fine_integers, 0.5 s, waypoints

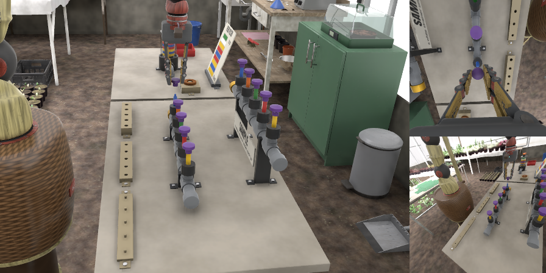R 495 296 201, -1 0 -100, -99 -11 1, 30. Camera 505 -1079 697, 6 89 -46, 100 -5 4
49483,29588,20110,23267,-20916,-119,2966

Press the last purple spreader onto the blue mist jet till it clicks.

49441,29721,18430,23373,-20979,-176,2084
